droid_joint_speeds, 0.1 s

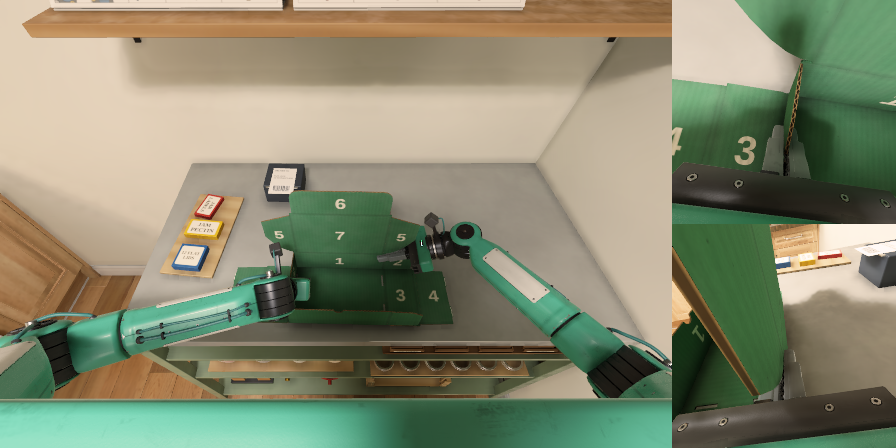R joints 24 35 -41 82 111 -60 92, 553 -121 918, 2 93 -38, 100 -2 2, 2. L joints 33 36 -77 112 6 -76 76, 498 113 877, 57 -3 -82, -4 -100 0, 3. Torso joints 808. Base. Head 0 52. Camera 126 0 1593, 62 0 -78, 0 -100 0

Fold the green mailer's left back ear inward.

[0.01, 0.03, 0.00, -0.01, 0.00, -0.04, -0.02, 0.81, 0.02, 0.01, 0.02, 0.08, 0.03, -0.07, -0.02, 1.00, 0.000, 0.000, 0.000, 0.00, 0.00, 0.00]
